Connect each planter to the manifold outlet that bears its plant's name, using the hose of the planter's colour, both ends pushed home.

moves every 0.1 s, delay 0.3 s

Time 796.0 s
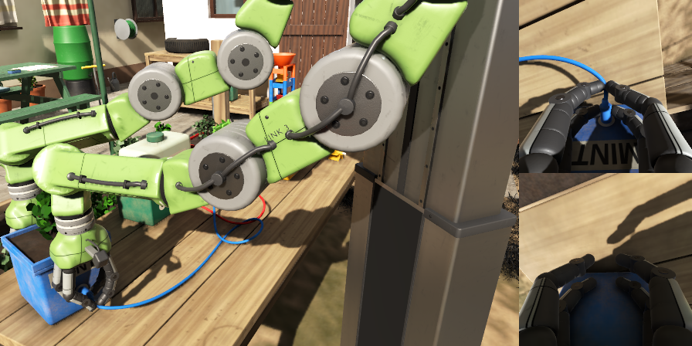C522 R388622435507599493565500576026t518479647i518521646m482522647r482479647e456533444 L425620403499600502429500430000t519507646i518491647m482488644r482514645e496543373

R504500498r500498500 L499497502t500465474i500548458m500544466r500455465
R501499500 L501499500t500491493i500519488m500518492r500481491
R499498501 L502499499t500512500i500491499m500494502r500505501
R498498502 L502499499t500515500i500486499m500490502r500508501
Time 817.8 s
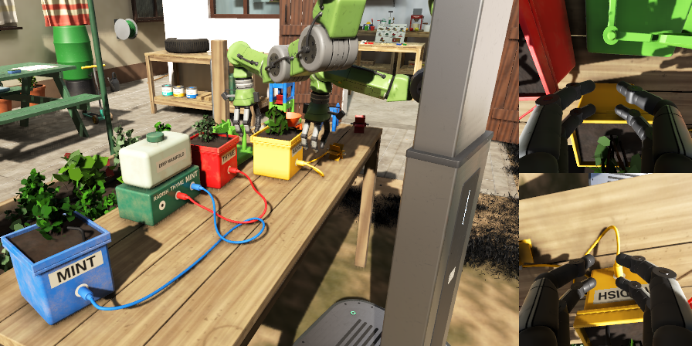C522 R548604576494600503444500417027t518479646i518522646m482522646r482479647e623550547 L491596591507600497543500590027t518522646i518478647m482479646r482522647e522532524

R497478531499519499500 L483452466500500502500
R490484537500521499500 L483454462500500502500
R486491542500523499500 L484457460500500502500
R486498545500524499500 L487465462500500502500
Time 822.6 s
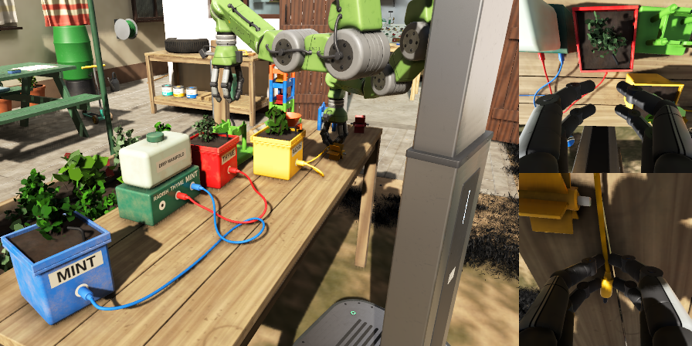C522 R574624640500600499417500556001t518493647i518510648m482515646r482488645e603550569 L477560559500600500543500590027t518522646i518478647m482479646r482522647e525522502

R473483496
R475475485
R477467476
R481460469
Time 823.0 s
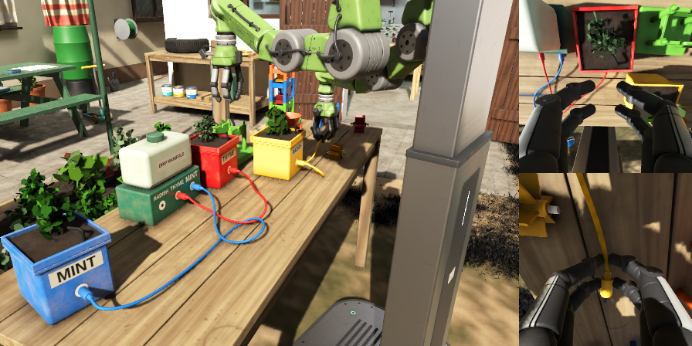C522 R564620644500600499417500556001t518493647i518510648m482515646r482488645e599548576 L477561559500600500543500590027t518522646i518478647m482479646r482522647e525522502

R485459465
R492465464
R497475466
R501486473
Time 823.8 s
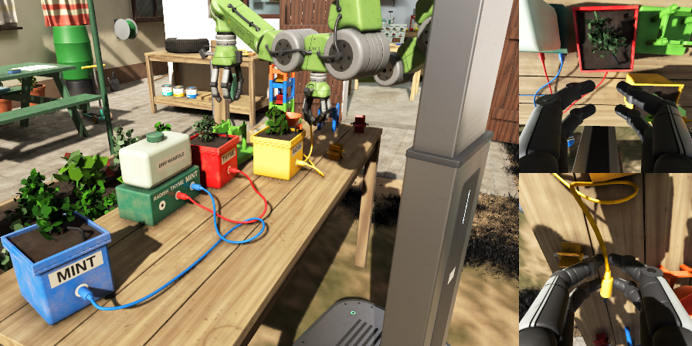C522 R554597622500600500417500556001t518493647i518510648m482515646r482488645e602541562 L477560559500600500543500590027t518522646i518478647m482479646r482522647e525522502

hold
hold
hold
R500499500 B499501500
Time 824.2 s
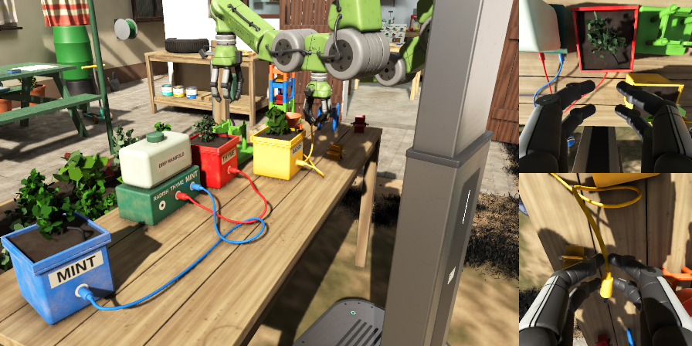C522 R554597620500600499417500556001t518493647i518510647m482515646r482488645e603541561 L477560559500600500543500590027t518522646i518478647m482479646r482522647e525522502

R500499502 B498502500
R500499503 B497503500
R500499504 B496503500
R499499506 B495504500
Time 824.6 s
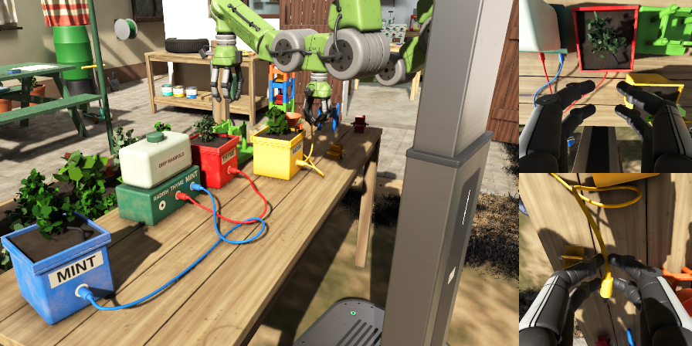C522 R554597620500600499417500556001t518493647i518510647m482515646r482488645e603541561 L477560559500600500543500590027t518522646i518478647m482479646r482522647e525522502

R499500507 B493505500
R499500508i500460473 B493507500
R499499509 B492507500
R499499510 B491508500
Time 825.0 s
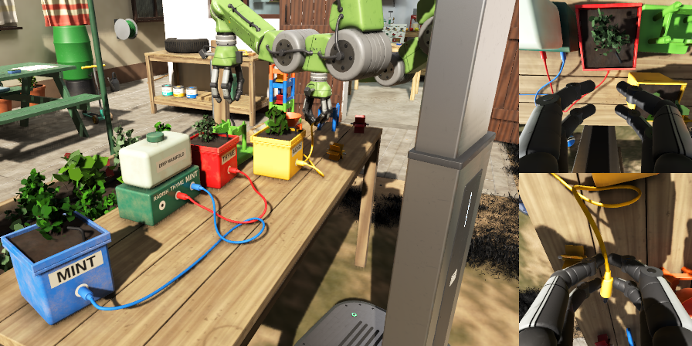C522 R554597620500600499417500556001t518493647i518510647m482515646r482488645e602541561 L478560556500600500543500590027t518522646i518478647m482479646r482522647e525522500

R498499512 B490508500
R499499512 B490509500
R499499513 B489510500
R498500514 B488511499
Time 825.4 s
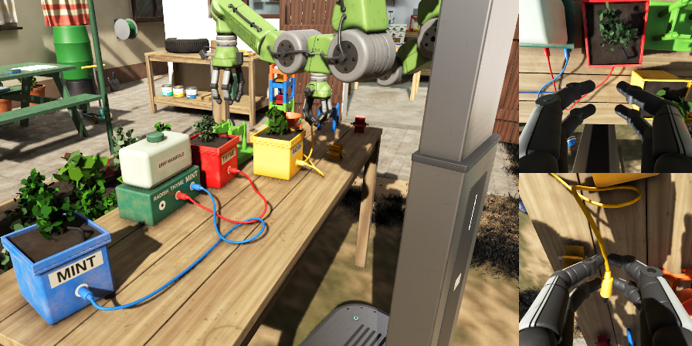C522 R554597620500600499417500556001t518493647i518510647m482515646r482488645e600540559 L478560552500600500543500590027t518522646i518478647m482479646r482522647e526522496

R498499515 B488511499
R498498515 B488511500
R498499515 B487511500
R497499516 B486511500
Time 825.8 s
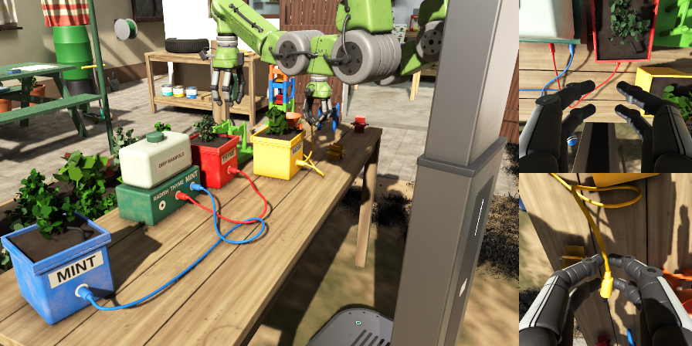C522 R554597620500600499417500556001t518493647i518510647m482515646r482488645e599540558 L479560546500600500543500590027t518522646i518478647m482479646r482522647e526522490

R498499516 B486511500
R498498516 B487512500
R499499516 B487512500
R498499516 B487512500
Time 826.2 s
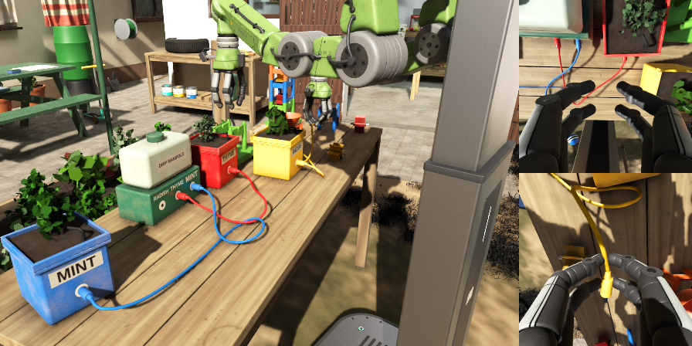C522 R554597620500600499417500556001t518493647i518510647m482515646r482488645e597539556 L480560539500600500543500590027t518522646i518478647m482479646r482522647e528522483

R497499516 B487511500
R498499516 B487511499
R498499515 B488511500
R499499514 B488511500
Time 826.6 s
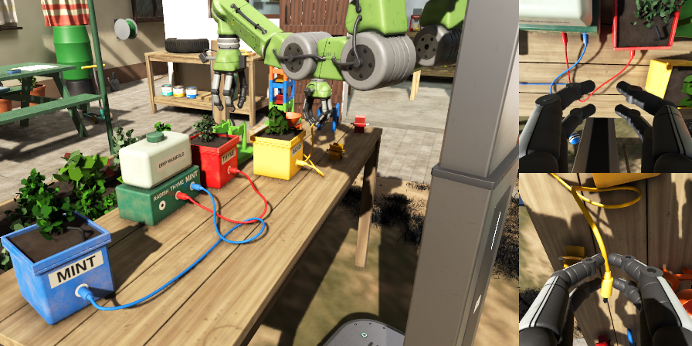C522 R554597620500600499417500556001t518493647i518510647m482515646r482488645e595537555 L481560531500600500543500590027t518522646i518478647m482479646r482522647e528522476

R498499514 B489510500
R498499513 B489509499
R498499512 B490509500
R499499511 B490508500
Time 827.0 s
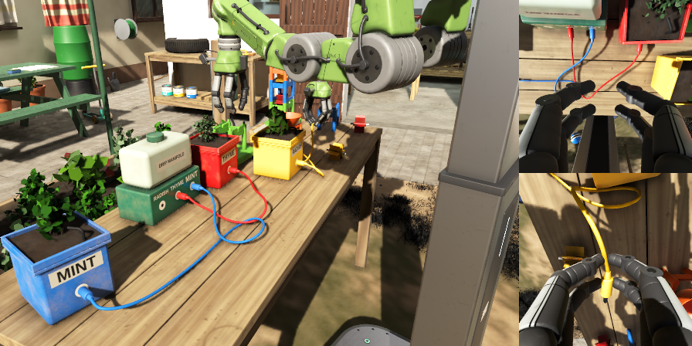C522 R554597620500600499417500556001t519493647i518510647m482515646r482488645e593536554 L482560525499600500543500590027t518522646i518478647m482479646r482522647e529522469

R499499510 B491507500
R499498509 B492507500
R500499508 B493506500
R499499506 B494505500
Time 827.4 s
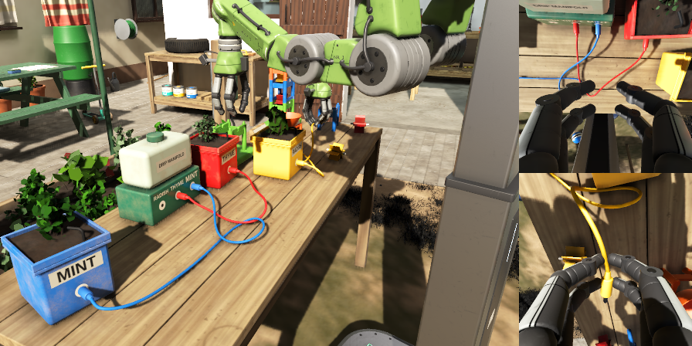C522 R554597620500600499417500556001t519493647i518510647m482515646r482488645e592534553 L483560520500600500543500590027t518522646i518478647m482479646r482522647e530522463

R499500505 B495504500
R500499504 B497504500
R500499502 B498503500
R500499501 B498501500
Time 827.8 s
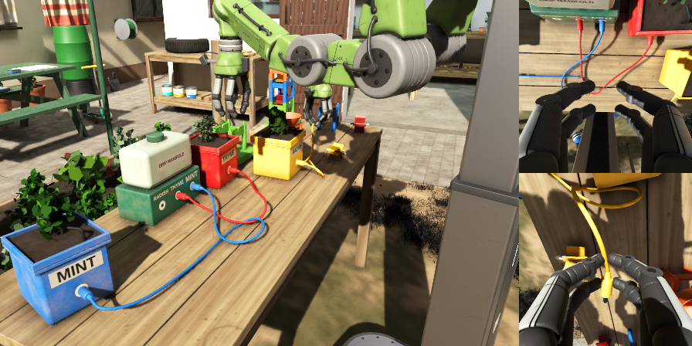C522 R554597620500600499417500556001t519493647i518510647m482515646r482488645e592532553 L484560516500600500543500590027t518522646i518478647m482479646r482522647e531522459

hold
hold
hold
hold
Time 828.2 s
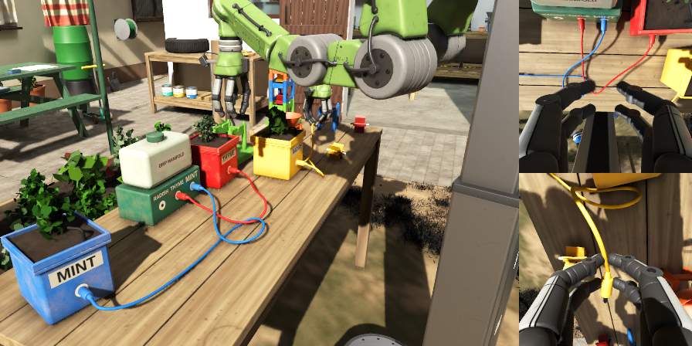C522 R554597620500600499417500556001t518493647i518510647m482515646r482488645e592532552 L484561515500600500543500590027t518522646i518478647m482479646r482522647e531522458

hold
R500499498 L500499498
R502498493500499500500 L499494497
R504498485500497500500 L497490496
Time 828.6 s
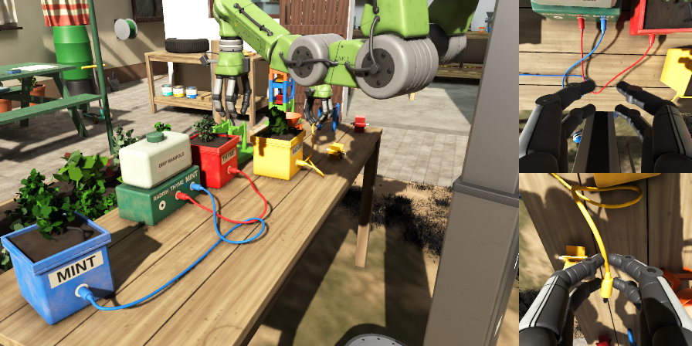C522 R554597620500600499417500556001t518493647i518510647m482515646r482488645e592532552 L484560515500600500543500590027t518522646i518478647m482479646r482522647e531522458

R507498472500494500500 L490489492500499500500
R509498460500492500500 L481491485e490498501
R508498449500489500500 L470495474500498500500
R506499444500487500500 L461498465500498500500
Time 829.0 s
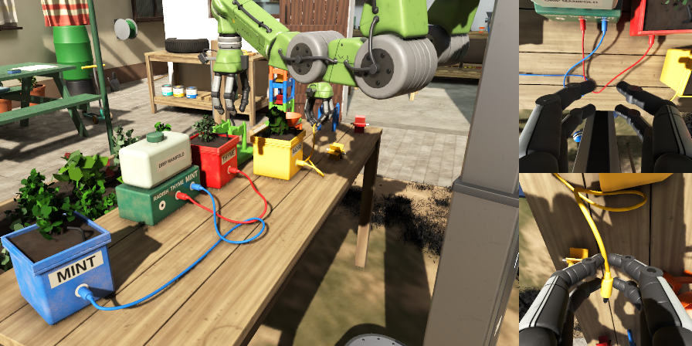C522 R555597616500600499416500554001t518493647i518510647m482515646r482488645e593533550 L483558514500600500543500590027t518522646i518478647m482479646r482522647e531520458

R502500442499485500500 L457498457500497500500
R498500443499484500500 L456496452500497500500
R493500443499483500500 L458497450500497501500
R489500444499483499500 L460497450500497501500
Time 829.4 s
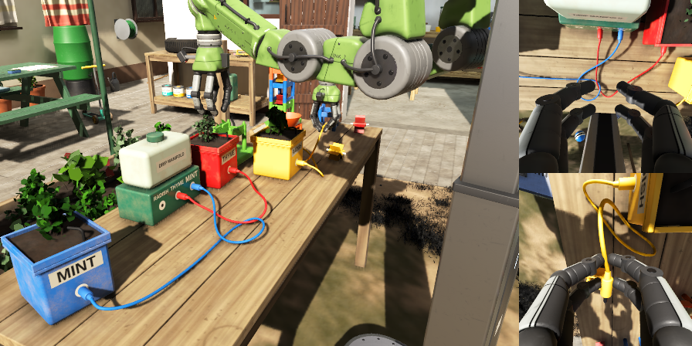C522 R558596596499600500408499540001t519493647i518510647m482515646r482488645e600538533 L470556503500600500540500591027t518522646i518478647m482479646r482522647e526519456

R483500445499482499500 L468497453500497501500
R478500447498481500500 L477497460
R472500449498480500500 L486503470499499501500
R468501452499480500500e495503495 L493509480499499500500e498501496
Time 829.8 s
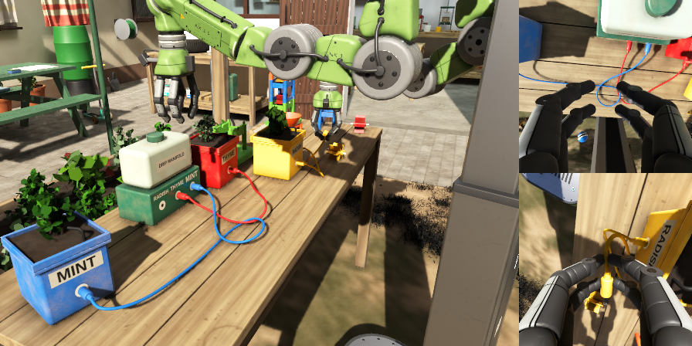C522 R555596573500600500401500517001t519493647i518510647m482515646r482488645e607541518 L453555482500600501536499593027t518522646i518478647m482479646r482522647e519517450

R463500457499479500500 L497513490499499500500
R459500462498479501500 L500513496
R456499466498480501500 L501508499
R454500469499481501500 L501503499
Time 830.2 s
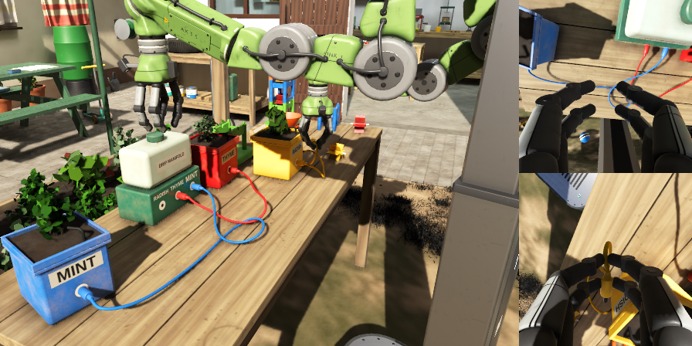C522 R543596552501600500401501489001t519493647i518510647m482515646r482488645e609541513 L447558471501600500535499594027t518522646i518478647m482479646r482522647e517516446

R452499472499480500500
R450499474499480501500
R449498475499480501500
R449499475499480501500 Le499506500
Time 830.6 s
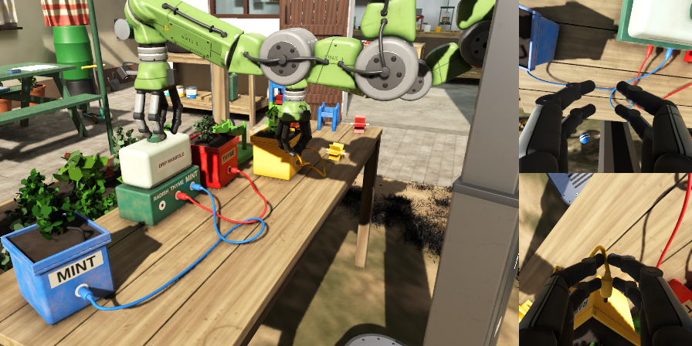C522 R524597538501600499408501461001t519493647i518510647m482515646r482488645e598540514 L447561471500600500534500594027t518522646i518478647m482479646r482522647e517518445

R449498474499480501500
R450498473499480501500
R451498472499480501500
R453499471499480501500
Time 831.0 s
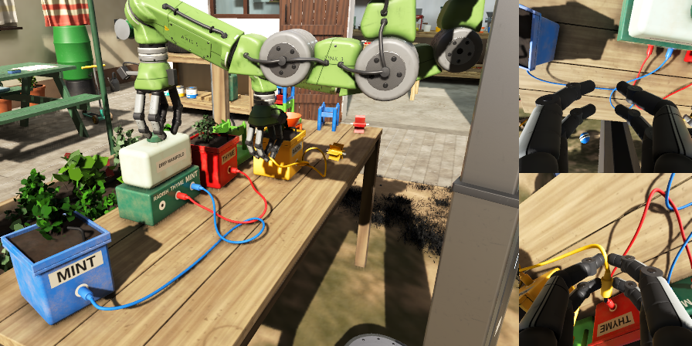C522 R503597528503600498423501436001t519493647i518510647m482515646r482488645e580537515 L447561470500600500534500594027t518522646i518478647m482479646r482522647e517519445

R457498471500481501500
R463498473500484502500
R473498480499488502500
R484499489499493501500
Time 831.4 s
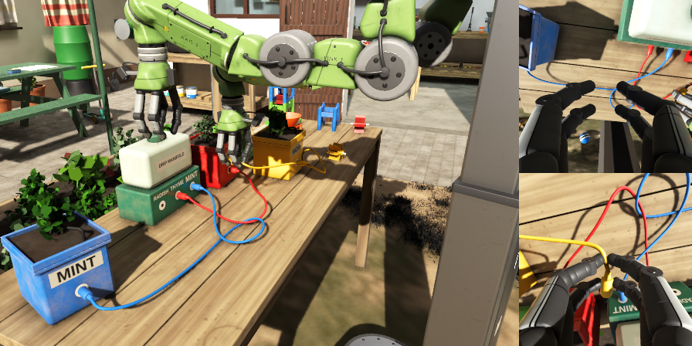C522 R483597516504600498445501416001t519493647i518510647m482515646r482488645e560529512 L447561470500600500534500594027t518522646i518478647m482479646r482522647e517519445

R494499495500497501500
hold
hold
hold
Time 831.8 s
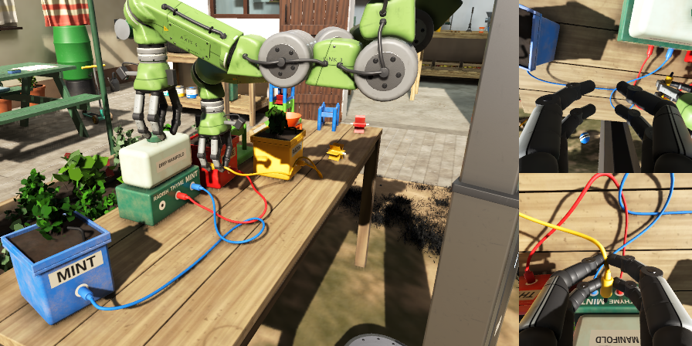C522 R473597508504600498458500409000t519493647i518510647m482515646r482488645e547521508 L447561470500600500534500594027t518522646i518478647m482479646r482522647e517519445

hold
hold
hold
R502499501
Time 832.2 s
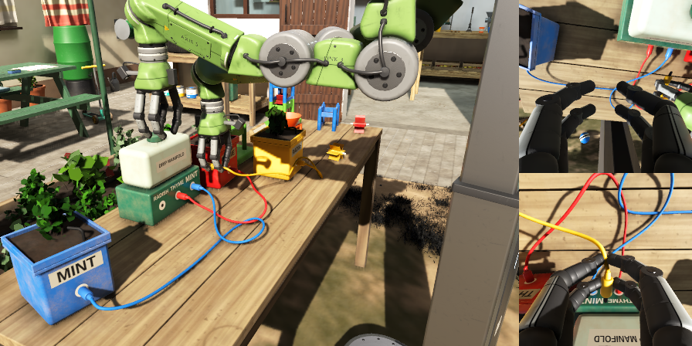C522 R473597508503600499459500409000t519493647i518509647m482515646r482488645e547521508 L447561470500600500534500594027t518522646i518478647m482479646r482522647e517519445

hold
hold
R502498500
hold
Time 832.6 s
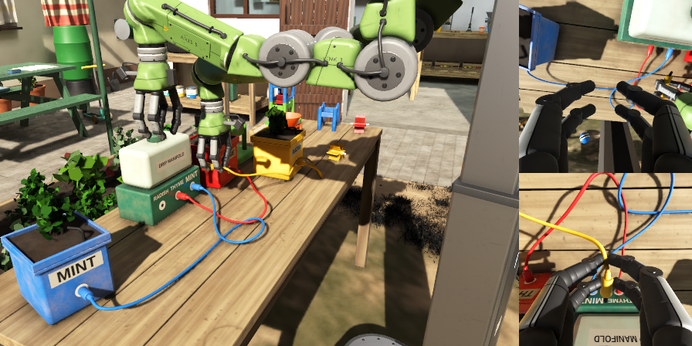C522 R473597508503600499459500409000t519493647i518509647m482515646r482488645e547521508 L447561470500600500534500594027t518522646i518478647m482479646r482522647e517519445

hold
R503499500
B501501500
R504499501 B501502500
R504499501 B502503500
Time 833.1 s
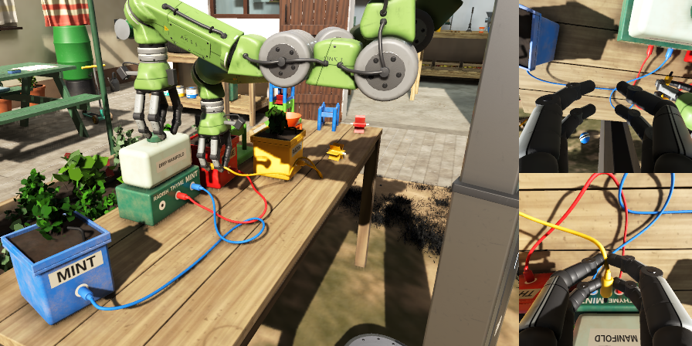C522 R473597508503600499459500409000t519493647i518509647m482515646r482488645e547521508 L447561470500600500534500594027t518522646i518478647m482479646r482522647e517519445

R505500501 B502504500
R506499501 B503504500
R507499502 B502504500
R508499502 B503505500
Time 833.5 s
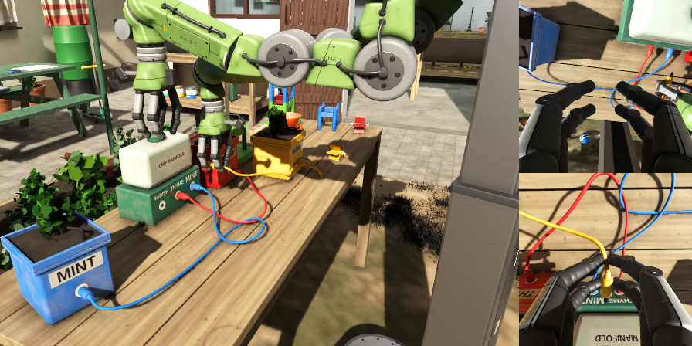C522 R473597509503600499459500409000t519493647i518509647m482515646r482488645e548522508 L446561470500600500534500594027t518522646i518478647m482479646r482522647e516519445

R508499502 B503506500
R509499502 B504506500
R509499502 B504506500
R509498502 B505507500
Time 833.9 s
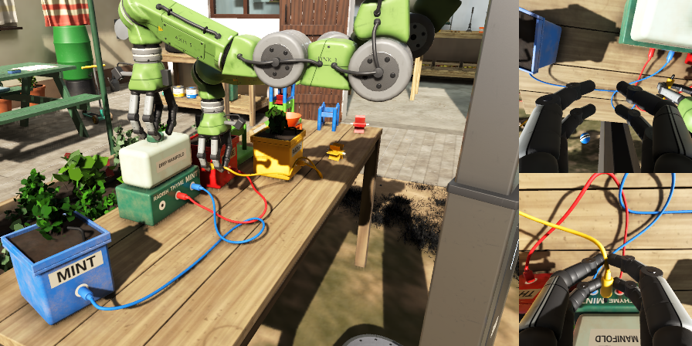C522 R473597509503600499459500409000t518493647i518509647m482515646r482488645e548524508 L444561470500600500534500594027t518522646i518478647m482479646r482522647e514519444

R510499503 B505508500
R511500503 B505508500
R511499503e509509502 B505509500
R512499503 B505509500
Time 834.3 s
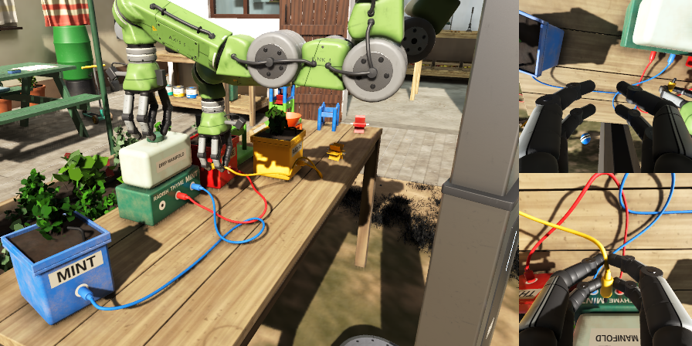C522 R473596509503600499459500409000t518493647i518509647m482515646r482488645e548526507 L441561469500600500534500594027t518522646i518478647m482479646r482522647e511519443

R512499503 B505509500
R511499504 B505509500
R512499504 B506509500
R513500504 B506510500
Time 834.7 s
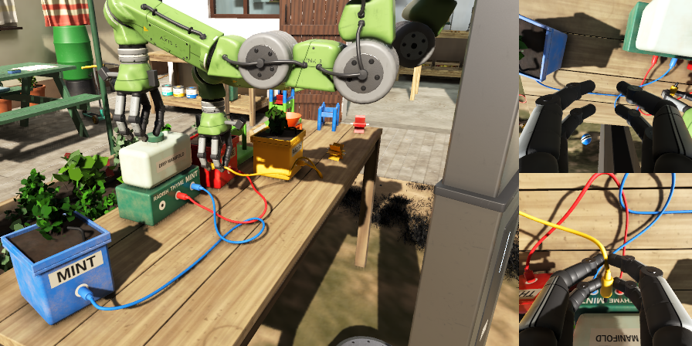C522 R473597509503600499459500409000t518493647i518509647m482515646r482488645e549530506 L437561467500600500534500594027t518522646i518478647m482479646r482522647e507519442

R512499503 B506510500
R512499503 B506510500
R512499503 B506510500
R513500504 B506510500
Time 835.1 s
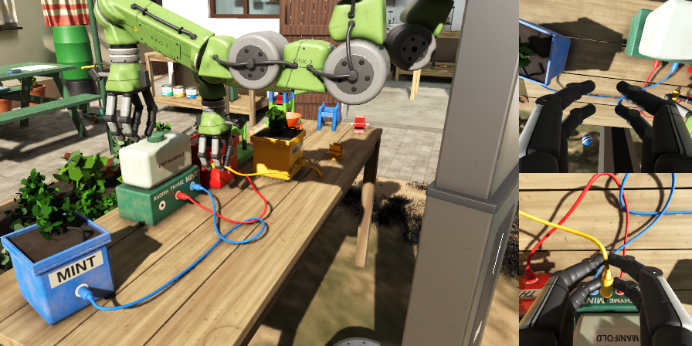C522 R473597509503600499459500409000t518493647i518509647m482515646r482488645e549532506 L433561466500600500534500594027t518522646i518478647m482479646r482522647e503519441

R513499504 B506510500
R513499504 B506509500
R512499504 B506509500
R512500503 B506509500
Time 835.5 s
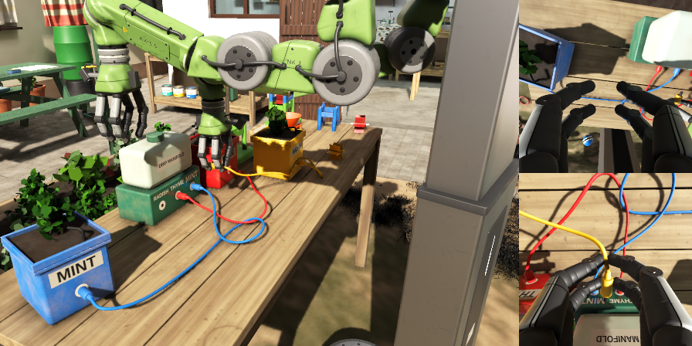C522 R473597509503600499459500409000t518494647i518509647m482515646r482488645e549534504 L428561464500600500534500594027t518522646i518478647m482479646r482522647e498519439

R511499503 B506509500
R511499503 B505509500
R510499503 B505509500
R511500503 B505508500
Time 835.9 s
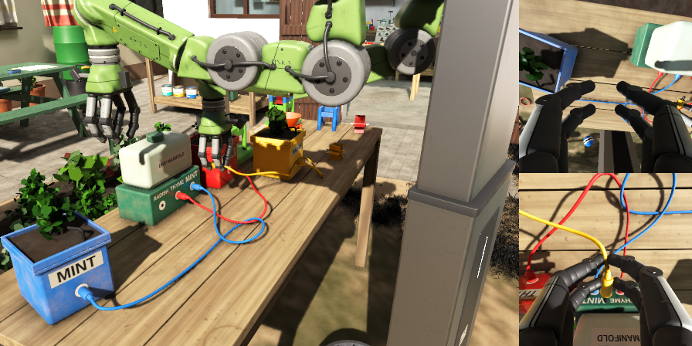C522 R473597509503600499459500409000t518494647i518509647m482515646r482488645e549536504 L424561463500600500534500594027t518522646i518478647m482479646r482522647e494519438

R510499502 B505507500
R510499503 B504507500
R509499503 B504507500
R508500502 B504506500
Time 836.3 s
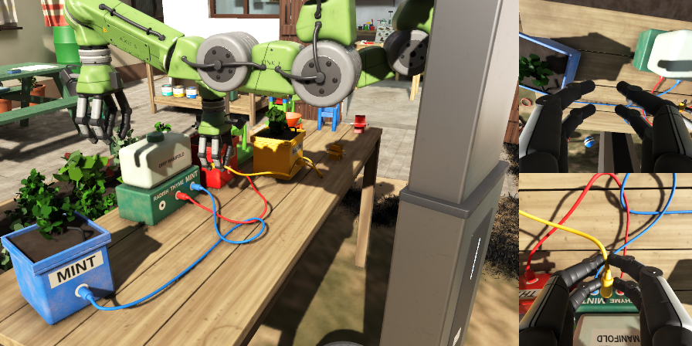C522 R473597509503600499459500409000t518494647i518509647m482515646r482488645e549537503 L420561462500600500534500594027t518522646i518478647m482479646r482522647e490519437

R507499502 B503506500
R507499502 B503505500
R507499502 B503505500
R506499501 B503504500
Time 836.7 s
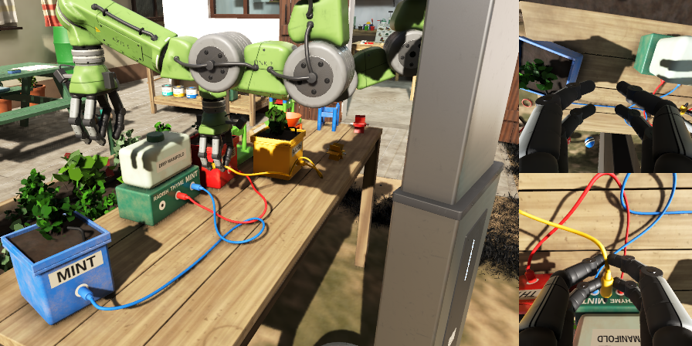C522 R473597509503600499459500409000t518494647i518509647m482515646r482488645e548538502 L417561461500600500534500594027t518522646i518478647m482479646r482522647e487519436

R505500501 B502503499
R504499501 B501502500
R504499501 B501502500
hold
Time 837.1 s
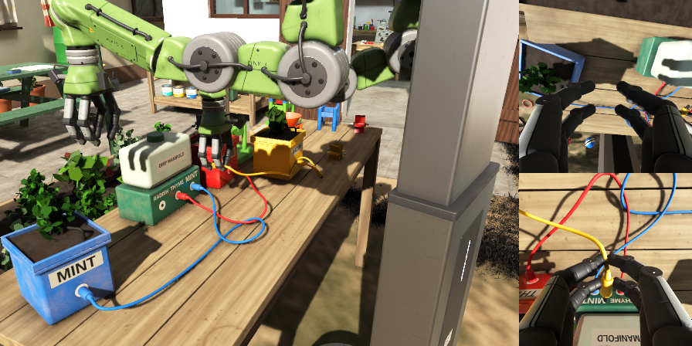C522 R473597509503600499459500409000t518496646i518509647m482515646r482488645e548539501 L415561460500600500534500594027t518522646i518478647m482479646r482522647e485519435

hold
hold
R502499500 B500501500
R503499501 B501502500
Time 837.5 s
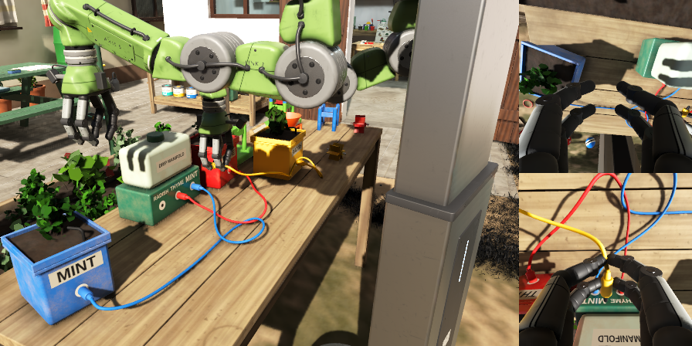C522 R474597510503600499459500409000t518496646i518509647m482515646r482488645e548539501 L414561460500600500534500594027t518522646i518478647m482479646r482522647e484519435

R504499501
R504500501 B502502500
R505500501 B502503500
R506499501 B503505500
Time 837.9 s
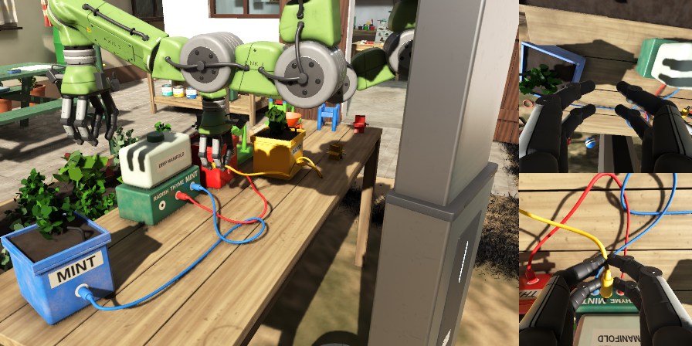C522 R474596509503600499459500409000t518496646i518509647m482515646r482488645e548539501 L414560460500600500534500594027t518522646i518478647m482479646r482522647e483519434

R506499501 B503505500
R507499501 B503505500
R507499502 B503505500
R508499503 B504506500
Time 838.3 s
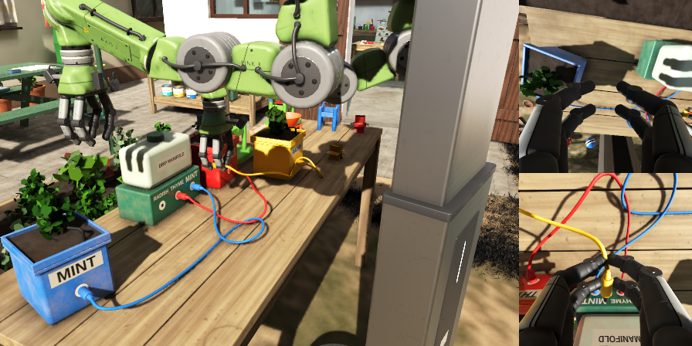C522 R474597510503600499459500409000t518496646i518509647m482515646r482488645e548539500 L412561460500600500534500594027t518522646i518478647m482479646r482522647e482519434

R509500503 B504507500
R509500503 B504507500
R510500502 B504508500
R510499502 B505508500
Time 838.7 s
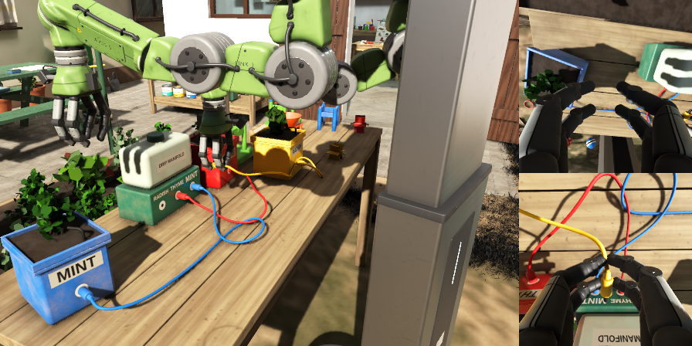C522 R474596510503600499459500409000t518496646i518509647m482515646r482488645e548540500 L410561459500600500534500594027t518522646i518478647m482479646r482522647e479519433

R510499503 B505508500
R511499503 B506508500
R512500504 B506509500
R511499504 B506510500
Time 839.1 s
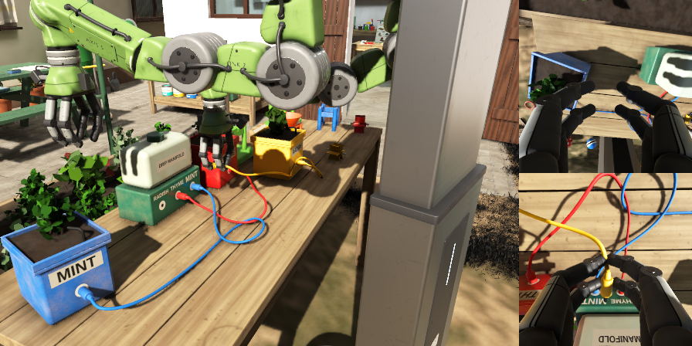C522 R474597510503600499459500409000t518496646i518509647m482515646r482488645e548541498 L406561457500600500534500594027t518522646i518478647m482479646r482522647e476519432

R512500503 B505510500
R512500502 B506510500
R512499502 B506509500
R512499504 B506509500
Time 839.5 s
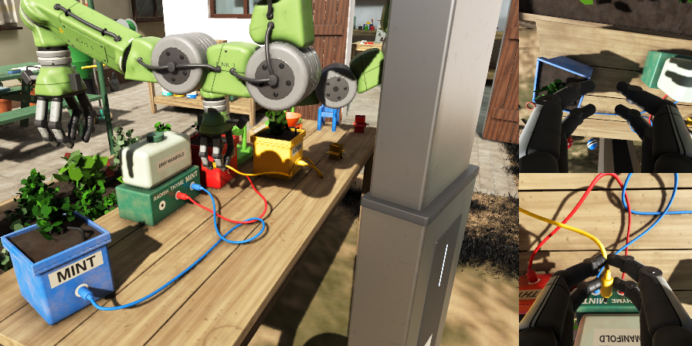C522 R474597510503600499459500409000t518496646i518509647m482515646r482488645e548541497 L402561456500600500534500594027t518522646i518478647m482479646r482522647e472519431

R512500505 B506510500
R513500504 B506510500
R512499503 B506510500
R512499503 B506510500
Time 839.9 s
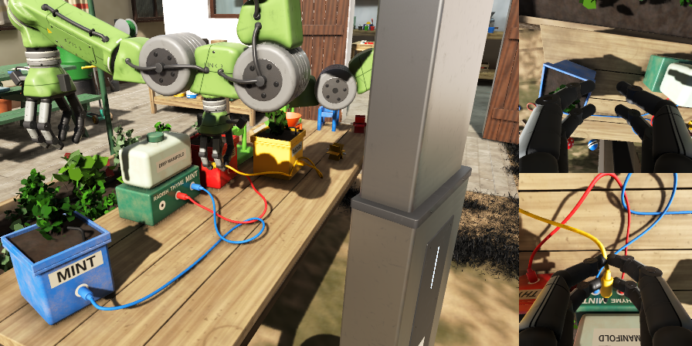C522 R474596510503600499459500409000t518496646i518509647m482515646r482488645e548542495 L398561455500600500534500594027t518522646i518478647m482479646r482522647e467519430

R512500503 B506510500
R512500503 B506509500
R511499503 B505509500
R512499503 B505509500
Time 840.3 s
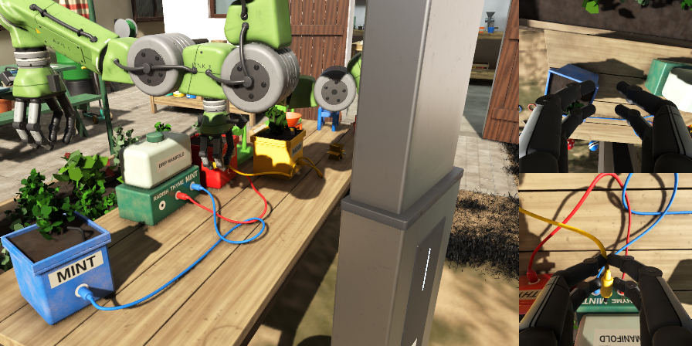C522 R474596510503600499459500409000t518496646i518509647m482515646r482488645e547542494 L393561453500600500534500594027t518522646i518478647m482479646r482522647e463519428

R511499503 B505509500
R511500503 B505508500
R510500503 B505508500
R510500503 B505507500
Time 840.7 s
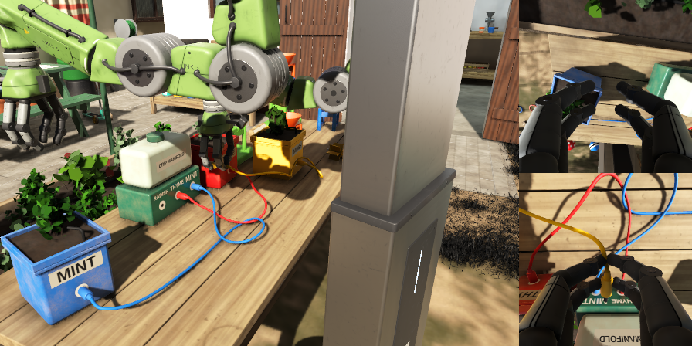C522 R474597510503600499459500409000t518496646i518509647m482515646r482488645e547543492 L389561452500600500534500594027t518522646i518478647m482479646r482522647e459519427

R509499503 B505507500
R508500502 B504507500
R508499502 B504507500
R507499501500501500500 B503506500
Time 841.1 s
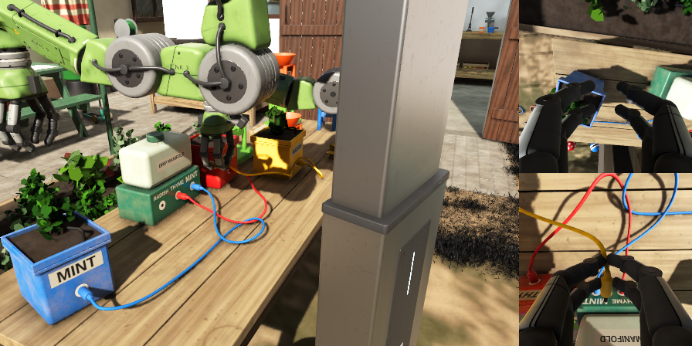C522 R474596510503600499458500409000t518496646i518509647m482515646r482488645e546543490 L385561451500600500534500594027t518522646i518478647m482479646r482522647e455519426

R507500501 B503505500
R506500501 B503504500
R506499502 B503504500
R505499502
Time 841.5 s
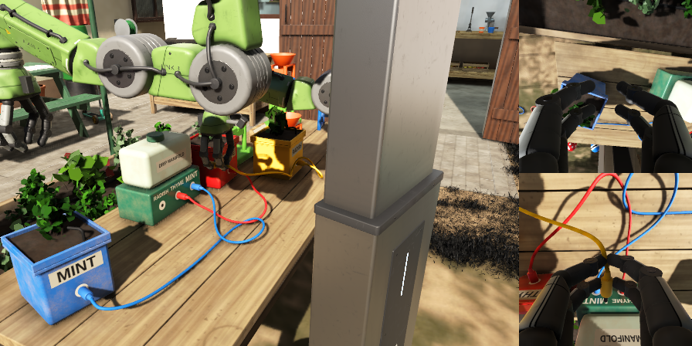C522 R474596510503600499458500409000t518496646i518509647m482515646r482488645e546543488 L382561450500600500534500594027t518522646i518478647m482479646r482522647e452519425

R504500501 B501503499
hold
R503499500 B501502500
hold
